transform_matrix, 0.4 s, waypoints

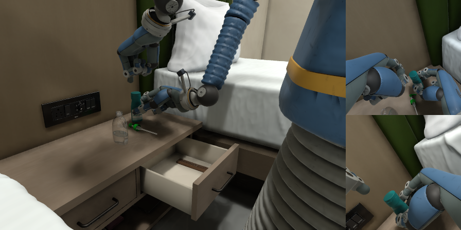R 776 -222 209, 71 55 -44, 62 -78 3, 28, tips 27 47 198, 42 100 199, 11 101 199, -18 69 90. L 678 -155 337, 2 -13 -99, -100 0 -2, 0, tips 55 -124 151, 50 -173 194, 9 -65 103, -18 -61 95. Camera 100 495 528, 54 -77 -34, -82 -58 1
right matrix: 0.330 0.620 0.712 0.776 0.290 -0.785 0.548 -0.222 0.898 0.026 -0.439 0.209; gripper: 0.028; thumb: 0.027 0.047 0.198; index: 0.042 0.100 0.199; middle: 0.011 0.101 0.199; ring: -0.018 0.069 0.090
left matrix: -0.001 -1.000 0.016 0.678 -0.992 -0.001 -0.129 -0.155 0.129 -0.016 -0.991 0.337; gripper: 0.000; thumb: 0.055 -0.124 0.151; index: 0.050 -0.173 0.194; middle: 0.009 -0.065 0.103; ring: -0.018 -0.061 0.095

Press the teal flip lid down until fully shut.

right matrix: 0.229 0.765 0.601 0.746 0.563 -0.608 0.560 -0.216 0.794 0.210 -0.570 0.239; gripper: 0.013; thumb: 0.028 0.060 0.195; index: 0.041 0.093 0.198; middle: 0.011 0.095 0.197
left matrix: -0.001 -1.000 -0.002 0.678 -0.992 0.001 -0.126 -0.057 0.126 0.002 -0.992 0.388; index: 0.050 -0.176 0.193
